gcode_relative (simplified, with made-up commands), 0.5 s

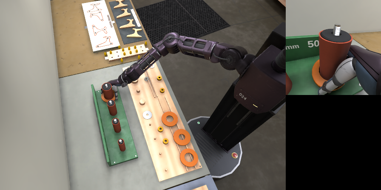R 497 -568 31, 53 18 -83, 39 -92 6, 81, tips 13 -9 104, 18 87 105, 3 90 105, -10 85 102, -24 82 89. Base. Camera 761 17 1028, -35 -39 -85, -75 66 1

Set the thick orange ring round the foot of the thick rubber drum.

M100 (thumb) -0.1 -9.4 -4.0
M100 (index) 0.0 6.8 -3.3
M100 (middle) -0.1 4.6 -1.8
M100 (ring) -0.2 9.9 -2.1
M100 (little) 0.8 7.2 -4.5
